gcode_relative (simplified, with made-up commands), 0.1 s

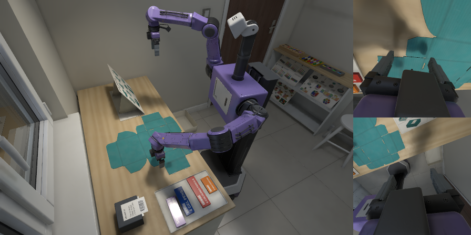R 445 -380 1222, 0 0 -100, 0 -100 0, 94. L 557 146 790, -1 -13 -99, 15 -98 13, 94. Base. Camera 653 797 1746, -22 -70 -69, -96 28 2

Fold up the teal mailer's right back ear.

T2 G91 G1 X1.2 Y6.7 Z1.1 A1.7 B0.0 C0.0 S94.0
